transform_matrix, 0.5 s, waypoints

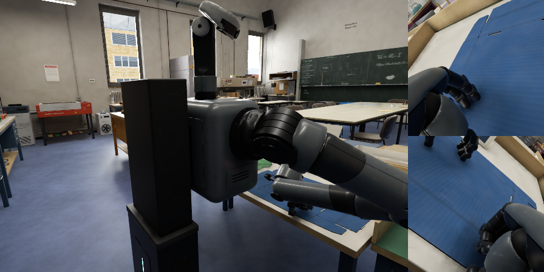R 419 -91 804, -1 0 -100, 100 -2 -1, 1, tips 17 22 108, 24 36 73, 6 44 75, -13 40 67. L 600 66 819, 1 0 -100, -69 72 0, 67, tips 17 -4 124, 27 -89 125, 6 -88 124, -16 -89 121. Base. Camera -327 -502 1292, 58 79 -22, 80 -59 -2
right matrix: 0.020 1.000 -0.006 0.419 1.000 -0.020 0.004 -0.091 0.004 -0.006 -1.000 0.804; gripper: 0.001; thumb: 0.017 0.022 0.108; index: 0.024 0.036 0.073; middle: 0.006 0.044 0.075; ring: -0.013 0.040 0.067
left matrix: -0.720 -0.694 0.011 0.600 -0.694 0.720 0.005 0.066 -0.011 -0.004 -1.000 0.819; gripper: 0.067; thumb: 0.017 -0.004 0.124; index: 0.027 -0.089 0.125; middle: 0.006 -0.088 0.124; ring: -0.016 -0.089 0.121
base: 0.000 0.000 0.000

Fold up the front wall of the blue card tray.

right matrix: 0.020 1.000 -0.006 0.426 1.000 -0.020 0.004 -0.091 0.004 -0.006 -1.000 0.804; thumb: 0.017 0.022 0.107; index: 0.024 0.035 0.073; ring: -0.013 0.040 0.066
left matrix: -0.721 -0.693 -0.002 0.599 -0.693 0.721 0.011 0.067 -0.006 0.009 -1.000 0.813; gripper: 0.069; thumb: 0.016 -0.004 0.123; index: 0.027 -0.088 0.125; middle: 0.006 -0.092 0.125; ring: -0.017 -0.089 0.121
